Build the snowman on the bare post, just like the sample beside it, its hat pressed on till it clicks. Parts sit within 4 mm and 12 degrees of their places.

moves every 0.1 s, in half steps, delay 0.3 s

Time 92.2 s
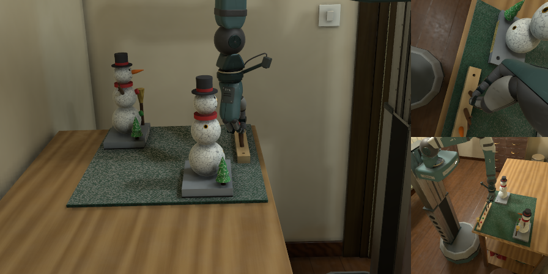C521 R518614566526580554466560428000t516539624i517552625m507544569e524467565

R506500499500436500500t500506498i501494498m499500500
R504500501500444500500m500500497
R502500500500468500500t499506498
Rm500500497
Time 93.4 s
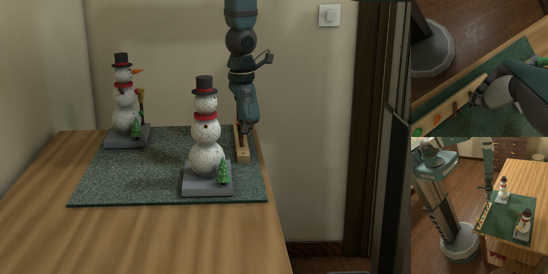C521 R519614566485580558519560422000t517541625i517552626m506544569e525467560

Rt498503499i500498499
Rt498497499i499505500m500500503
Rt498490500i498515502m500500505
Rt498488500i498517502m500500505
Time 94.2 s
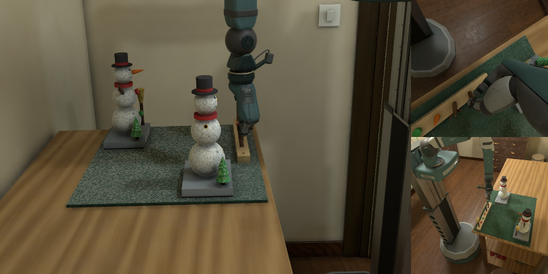C521 R518614566485580558519560422006t517532624i516561628m506543573e525467560

R500500500t498500500
Rt499502501
Rt501503501
Rt501504500
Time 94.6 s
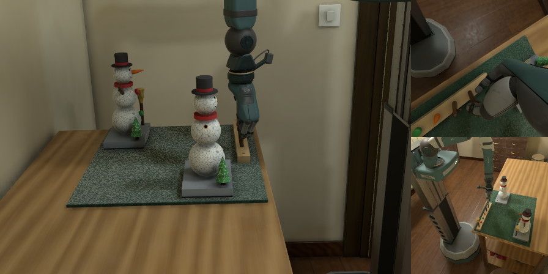C521 R518614566485580558519560422015t515525624i515566626m506544574e525467560

Rt501504500
Rt501505500
hold
R501478492t501505499
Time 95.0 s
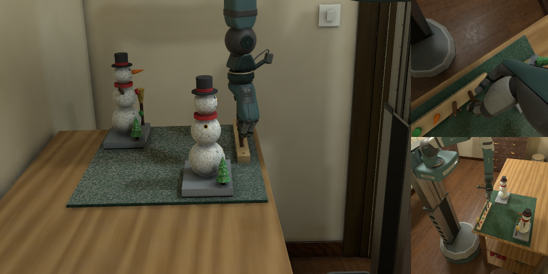C521 R518614566485580558519560422013t515527625i515565626m506544574e525467560

R506440479500498498500
R504428480500510500500t500502499
R496450497500536500500t500499500
R489480514500558500500t500498500
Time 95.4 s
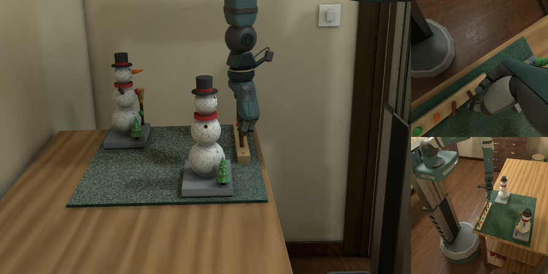C521 R518611565485580558519560422009t515530625i515565626m506544574e526465560

R484494519500566498500
R486496520500566500500
R486494520500566500500t500499500
R486496522500566500500
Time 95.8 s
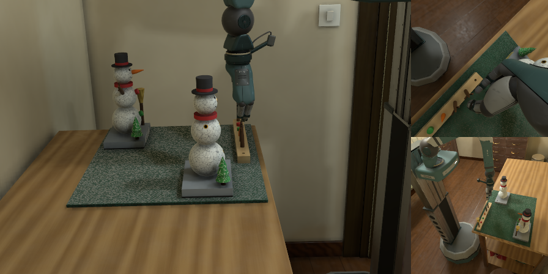C521 R518602565502580560498560420009t516530624i515565626m506543574e529456561

R486498522500566500500
R486502522500566500500
R488504520500566500500
R490504521500566500500
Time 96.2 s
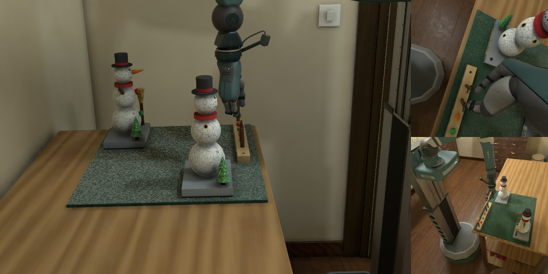C521 R516601569529580553462560430010t515529624i515565626m506543574e527455567

R492504521500566500500
R492504523500564500500
R493504525500564500500
R493504527500566500500
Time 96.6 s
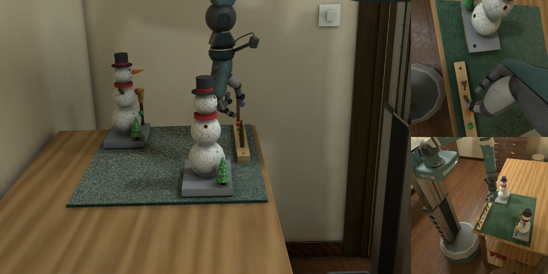C521 R515601572550580534434560455010t515529624i515565626m506543574e525456574

R492504531500566502500
R493502525500552502500
R497500514500526500500
hold
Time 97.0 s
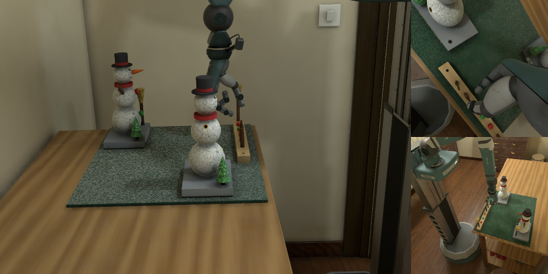C521 R514602576560580508421561490010t515529624i515565626m506544574e524457580

hold
R507528497
R514554499
R520558500
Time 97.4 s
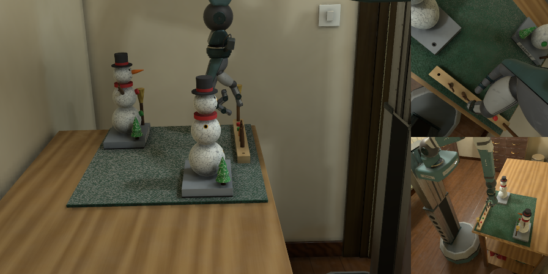C521 R513602579560580497420560504010t515529624i515565626m506543574e523457584

R518544499
R514524499
hold
hold
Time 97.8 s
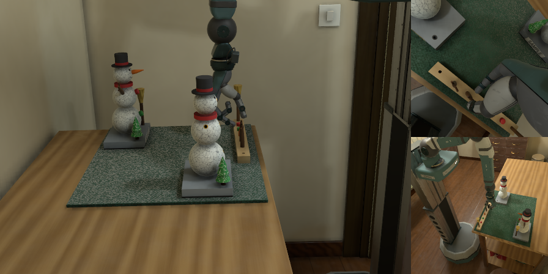C521 R516612578561580498421561503010t515529624i515565626m506543574e521464583

hold
Rt500504500i501494500
hold
Rt500504500i501494499
Rt499504500i500494499
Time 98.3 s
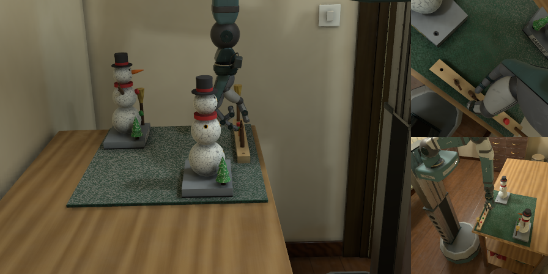C521 R517614578560580498420560503010t515529624i515565626m506543574e520467583

Ri500495500
Rt500500499i500499500
Rt501503499i501498499m500500498
Ri500498498m500500497
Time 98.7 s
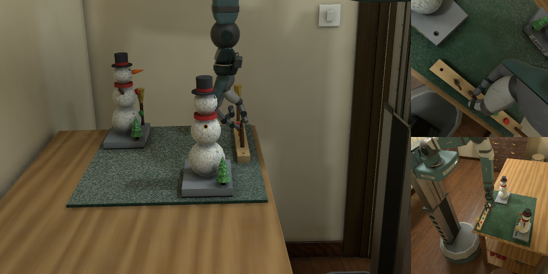C521 R517614578560580498420560503003t515533624i516558626m506543574e520467583

Rt501506499i501495498m500500497
Ri500495499m500500497
Rt500503500m500500497
hold
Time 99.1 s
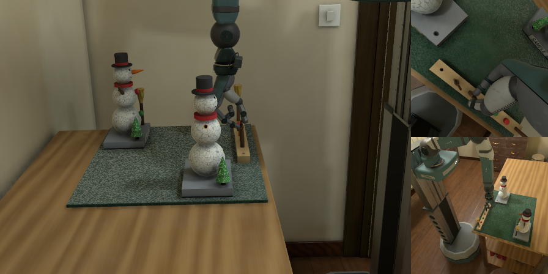C521 R517614578560580498420560503001t515534624i516557625m506544572e520467583

Rm500500498
R500500500500488500500t500503499
R499500496500466500500i500497499
R499500494500448500500
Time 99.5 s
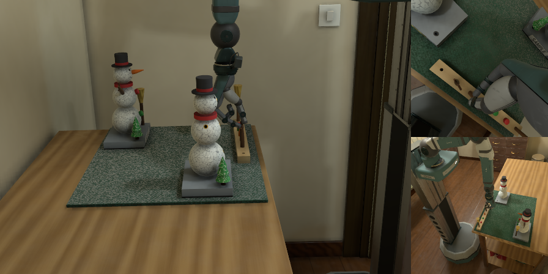C521 R517614578560580498420560503000t516536624i516554625m507544569e520467583

R501500492500442500500
R503500494500442500500
R503500494500442500500
R503500496500454500500
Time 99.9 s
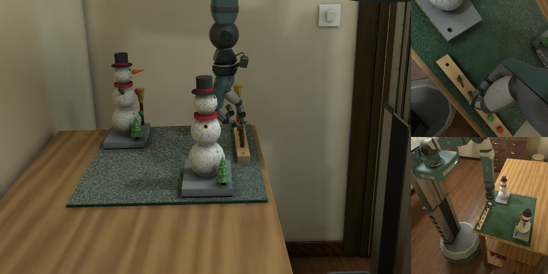C521 R517614578559580513422560483000t516537624i516554625m507544568e520467581

R500500498
R500500500500494500500
Ri500499500
hold
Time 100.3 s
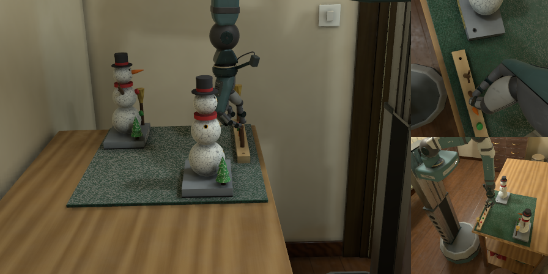C521 R517614578551580533433560457000t516538624i517553624m507544568e521467578

Ri500500501
Rt499497500i499505500m500500502
Rt499493501i499509501m500499504
Rt499491501i499510500
Rm500499503
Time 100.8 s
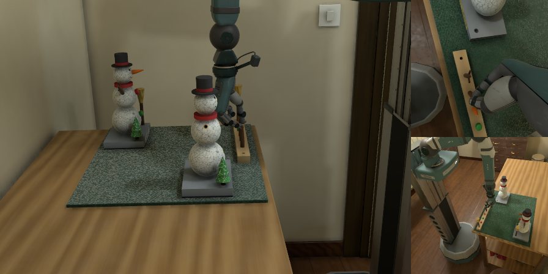C521 R517614578550580533433560456000t516538623i516553625m507544568e521467578

Rm500500502
hold
Rm500501501
hold
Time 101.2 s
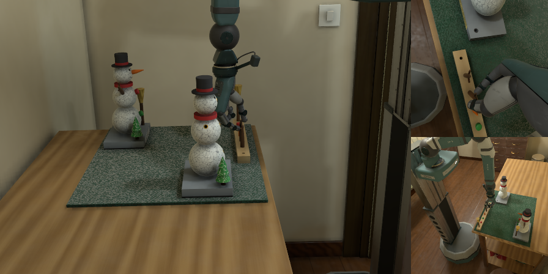C521 R517614578550580533433560456007t515530624i516562625m507543572e521467578

hold
R493484495
R486466489500498500500
R482448488
R485442491500496500500
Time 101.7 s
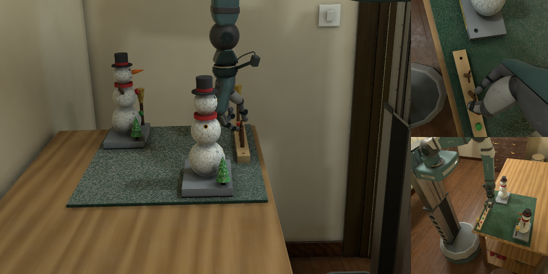C521 R517614578551580533433560456010t515529624i515564625m507543574e521467578

R491458494500498500500
hold
hold
hold
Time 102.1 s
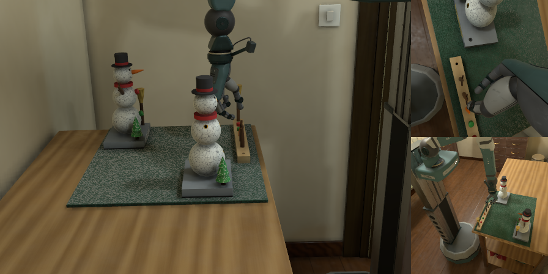C521 R514603576549580534434560455010t515529624i515564625m507543574e523459577

hold
Ri500501500
Rt500496501i500507502m499500505
Rt500484502i500520502m499502519
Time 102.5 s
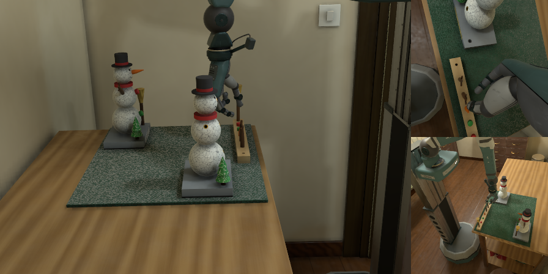C521 R514603575550580534434560455010t515529624i515564625m507543574e524457577

Rt500469501i502531501m497522542
Rt501467499i505532498m497555545
Rt500474496i506522496m499553530
Ri504511497m501540509
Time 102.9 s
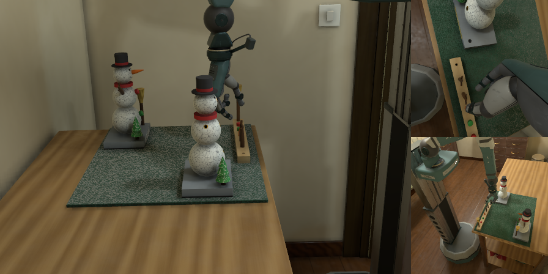C521 R514603575550580534434560455026t515520626i515577628m506543587e524457577

Rt500494498m501519500
hold
hold
hold
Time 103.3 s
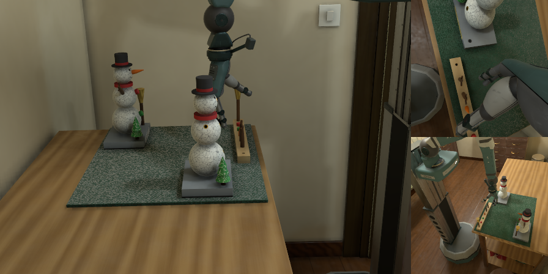C521 R514603575550580534434560455096t515490623i521603625m504600626e524457577

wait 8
R497500506500522500500t500510502i500495501m500494500
R496498511500544500500t500517502i500488501m500488500
R497498514500554500500t500516501
R497500514500554500500t500511500i500493499m500489500
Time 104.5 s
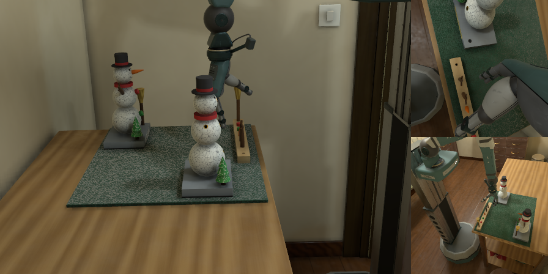C521 R514603575550580534434560455096t515488623i521604625m504606626e524457577

R497500514500556500500t500510500i500493499m500489500
R500500512500556500500t500513500i500491500m500488500
R500500512500554500500t500513500i500490500m500488500
R499500514500554500500t500510500i500489500m500488500
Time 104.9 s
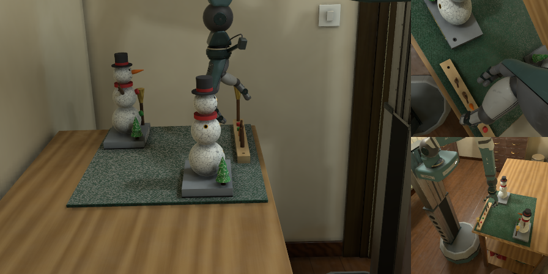C521 R513602577558580515423560480073t515505625i521592626m504594626e524457581

R499498514500554500500t500509500i500489500m500488500
R502498513500552500500t500509500i500488500m500487500
R501500508500534500500t500505500i500490500m500492500
Rt500508498i500492499m500496499
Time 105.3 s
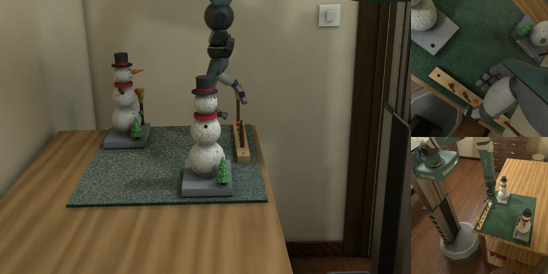C521 R513602579560580492421560511046t515519625i521580626m504579626e524457585

R500500500t500503500m500497500
Rt501511497i500492498m500495498
R502504498t500498500i501500500m499500500
R507528497t501510497i500493498m500496498
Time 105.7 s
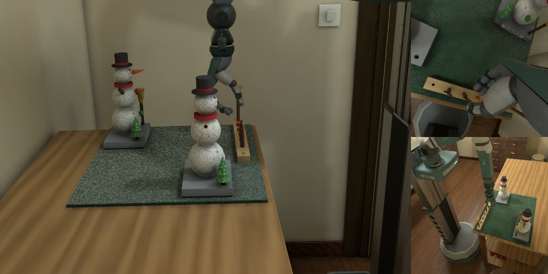C521 R513602580556580477426560530025t515527624i521567626m504567625e524456587

R513554494500498500500t499495501i500503501m500501501
R518556493500496500500t500505499i499497500m500498500
R520542493t501511497i499493498m500496499
R513522494t500496501i500502500m500501500
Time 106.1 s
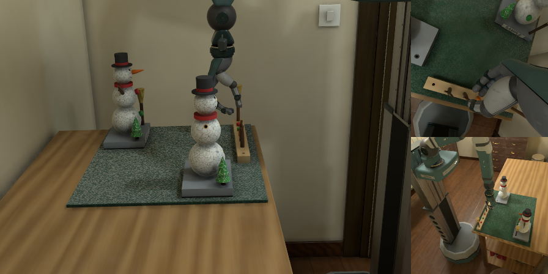C521 R514604580556580477426560530016t516532623i521562624m504564624e523458587

Ri501505501m500502501
Rt499489503
Rt499495501
Rt500499500
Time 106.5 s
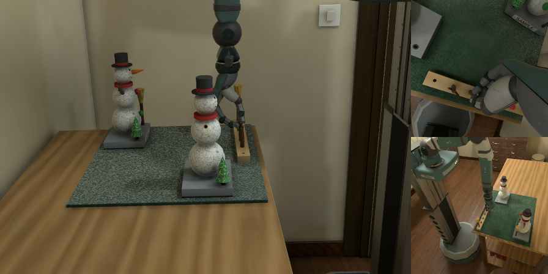C521 R517613578557580478426561529006t516539622i520558623m504562624e520466585

hold
hold
Rt500504500i500496500m500495500
hold
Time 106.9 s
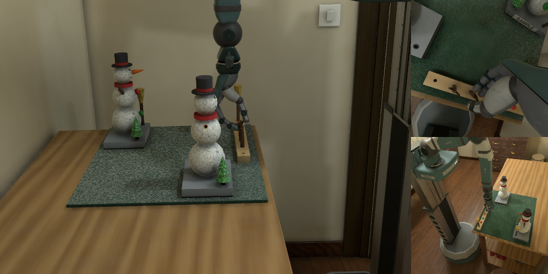C521 R517613578556580478426560529020t515529624i521564625m504564625e520466585

Rt500504500i500496500m500495500
Rt500503500i500496500m500495500
Rt500503500i500496500m500495500
Rt500503500i500496500m500495500
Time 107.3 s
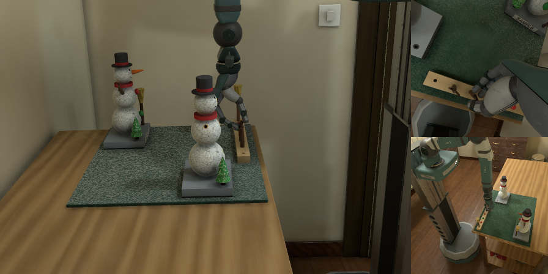C521 R517613578556580478426560529015t515532624i521562625m504561625e520466585

Rt500503500i500495500m500494500
Rt499499500i500495500
Rt500502499i499499499m500499499
Rt500505499i499499499
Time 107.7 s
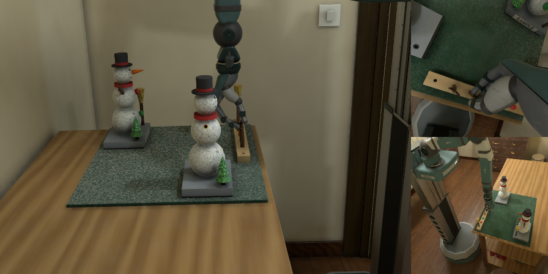C521 R517613578556580478426560529006t516535624i521557625m504555626e520466585

Rt500507499i500499499m500499499
Rt500506499
hold
hold
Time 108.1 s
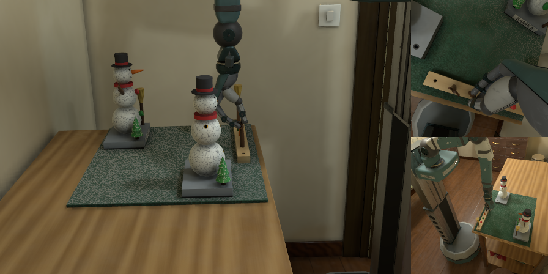C521 R517613578556580478426560529005t515535624i521555625m504553625e520466585

R500502498500474500500
R499502494500448500500
R499500492500436500500
R501500492500434500500
